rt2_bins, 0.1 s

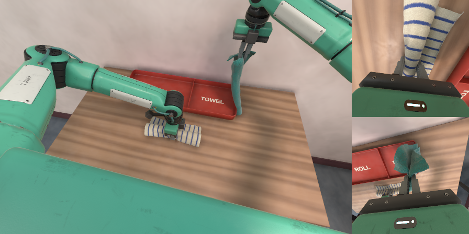R 723 -95 277, 0 -1 -100, 2 -100 1, 8. L 472 114 18, 0 0 -100, 100 2 0, 31. Base. Head 14 55. Camera 127 18 673, 55 14 -83, 24 -97 0

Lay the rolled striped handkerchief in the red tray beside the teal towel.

0 128 141 116 128 128 128 245 128 128 128 128 128 128 192 128 128 128 128 128
